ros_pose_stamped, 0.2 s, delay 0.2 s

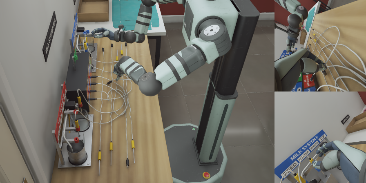R 576 -299 172, 90 43 0, 43 -90 2, 21, tips 12 22 104, 20 56 105, 5 56 105, -8 34 55. L 456 -53 52, 33 -1 -94, -1 100 -1, 0, tips 13 -35 105, 15 -43 106, 6 -38 53, -9 -36 47. Base. Camera 437 1113 1039, -6 -73 -68, -100 7 1
right_pose: {position: {x: 0.5755, y: -0.2986, z: 0.1718}, orientation: {x: -0.687, y: -0.160, z: -0.693, w: 0.148}}
right_gripper: {position: 0.0213}
right_thumb: {thumb_x: 0.0124, thumb_y: 0.0223, thumb_z: 0.1041}
right_index: {index_x: 0.0199, index_y: 0.0561, index_z: 0.1050}
right_middle: {middle_x: 0.0050, middle_y: 0.0563, middle_z: 0.1046}
right_ring: {ring_x: -0.0081, ring_y: 0.0337, ring_z: 0.0553}
left_pose: {position: {x: 0.4559, y: -0.0529, z: 0.0516}, orientation: {x: -0.006, y: 0.986, z: -0.004, w: 0.169}}
left_gripper: {position: 0.0000}
left_thumb: {thumb_x: 0.0133, thumb_y: -0.0351, thumb_z: 0.1055}
left_index: {index_x: 0.0151, index_y: -0.0431, index_z: 0.1056}
left_middle: {middle_x: 0.0057, middle_y: -0.0377, middle_z: 0.0530}
left_ring: {ring_x: -0.0090, ring_y: -0.0360, ring_z: 0.0471}
base: {forward: 0.0000, left: 0.0000, turn_left: 0.000}

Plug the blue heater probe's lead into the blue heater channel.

right_pose: {position: {x: 0.5758, y: -0.2984, z: 0.1717}, orientation: {x: -0.687, y: -0.160, z: -0.693, w: 0.148}}
right_gripper: {position: 0.0211}
right_thumb: {thumb_x: 0.0125, thumb_y: 0.0225, thumb_z: 0.1039}
right_index: {index_x: 0.0199, index_y: 0.0560, index_z: 0.1050}
right_middle: {middle_x: 0.0050, middle_y: 0.0562, middle_z: 0.1046}
right_ring: {ring_x: -0.0081, ring_y: 0.0335, ring_z: 0.0545}
left_pose: {position: {x: 0.4371, y: -0.0558, z: 0.1081}, orientation: {x: -0.006, y: 0.986, z: -0.004, w: 0.169}}
left_thumb: {thumb_x: 0.0143, thumb_y: -0.0531, thumb_z: 0.0987}
left_index: {index_x: 0.0167, index_y: -0.0265, index_z: 0.0986}
left_middle: {middle_x: 0.0057, middle_y: -0.0377, middle_z: 0.0529}
left_ring: {ring_x: -0.0091, ring_y: -0.0360, ring_z: 0.0470}
base: {forward: 0.0001, left: 0.0000, turn_left: 0.000}
